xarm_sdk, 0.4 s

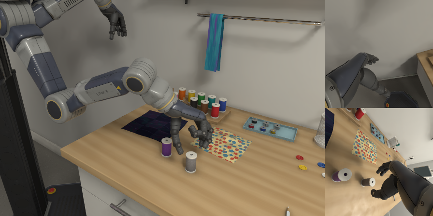R 567 -511 978, 12 -31 -94, 96 26 4, 54, tips 15 12 124, 24 81 126, 6 81 125, -10 40 66, -21 39 59. L 384 92 1171, 4 -6 -100, -46 -89 4, 96, tips 15 12 123, 21 -106 124, 4 -106 125, -13 -107 122, -28 -104 102. Camera 401 -1060 1364, 14 89 -43, 99 -15 0
right.set_servo_cartesian([567.4, -511.3, 978.4, 177.9, 19.3, 104.4])
right.set_gripper_position(477)
right.move_thumb(15.2, 12.3, 124.5)
right.move_index(24.2, 81.0, 125.6)
right.move_middle(5.8, 81.3, 125.0)
right.move_ring(-9.6, 40.5, 66.2)
right.move_little(-21.3, 38.7, 59.3)
left.set_servo_cartesian([383.6, 92.1, 1170.7, 177.8, -3.5, -27.5])
left.set_gripper_position(850)
left.move_thumb(15.0, 12.0, 123.1)
left.move_index(21.1, -105.7, 124.2)
left.move_middle(4.0, -106.2, 125.3)
left.move_ring(-12.6, -106.9, 121.5)
left.move_little(-28.2, -104.4, 102.2)

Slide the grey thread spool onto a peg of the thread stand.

right.set_servo_cartesian([567.6, -511.7, 978.3, 177.9, 19.2, 104.4])
right.set_gripper_position(475)
right.move_thumb(15.3, 11.9, 124.5)
right.move_index(24.2, 81.1, 125.6)
right.move_middle(5.8, 81.4, 125.0)
right.move_ring(-9.7, 40.5, 65.6)
right.move_little(-20.8, 38.8, 59.2)
left.set_servo_cartesian([383.6, 91.7, 1170.8, 177.8, -3.5, -27.5])
